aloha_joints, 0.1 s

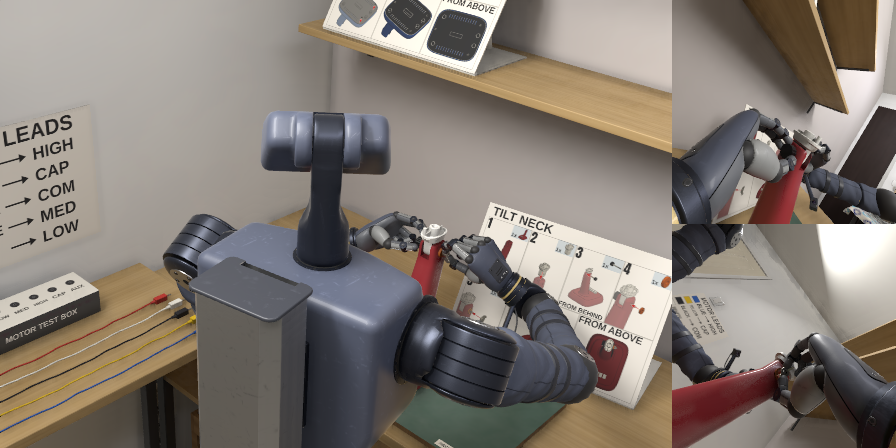R joints 58 14 -69 47 3 80 35, 586 53 248, 17 99 -3, -48 11 87, 3, tips 18 34 106, 18 59 107, 6 44 64, -10 42 57, -22 41 52. L joints 28 17 -5 73 120 -65 -17, 593 114 246, -19 -98 0, -88 17 -45, 17, tips 16 -31 124, 24 -63 125, 6 -63 125, -10 -43 56, -22 -42 51. Torso joints 655. Base. Camera -828 -550 1110, 75 46 -47, 54 -84 5
[0.494, 0.288, -0.095, 1.280, 2.098, -1.135, -0.302, 0.18, 0.016, -0.031, 0.124, 0.024, -0.063, 0.125, 0.006, -0.063, 0.125, -0.010, -0.043, 0.056, -0.022, -0.042, 0.051, 1.009, 0.251, -1.197, 0.821, 0.047, 1.390, 0.603, 0.03, 0.018, 0.034, 0.106, 0.018, 0.059, 0.107, 0.006, 0.044, 0.064, -0.010, 0.042, 0.057, -0.022, 0.041, 0.052, 0.655, 0.000, 0.000, 0.000]

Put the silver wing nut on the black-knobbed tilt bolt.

[0.556, 0.200, -0.019, 1.110, 2.173, -1.316, -0.648, 0.02, 0.016, -0.049, 0.118, 0.023, -0.054, 0.122, 0.006, -0.054, 0.121, -0.010, -0.044, 0.055, -0.021, -0.042, 0.051, 0.891, 0.328, -1.165, 1.042, 0.234, 1.105, 0.839, 0.00, 0.017, 0.037, 0.104, 0.019, 0.055, 0.105, 0.007, 0.045, 0.064, -0.010, 0.041, 0.058, -0.021, 0.041, 0.052, 0.655, 0.000, 0.000, 0.000]
